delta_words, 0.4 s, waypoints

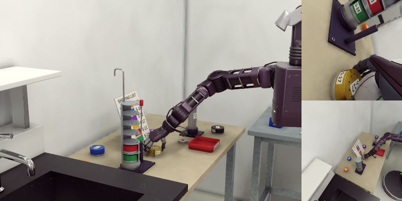R 21 654 1677, -13 94 31, -92 0 -39, 61, tips 13 6 105, 18 79 106, 3 80 105, -11 76 102, -22 74 92. Base. Camera 678, 0 24 97, 100 0 0

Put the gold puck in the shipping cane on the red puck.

R right 56 up 20 near 64 ccw 28 close 15t500518499i499489500m500493500r500497500l500501500 B500500500
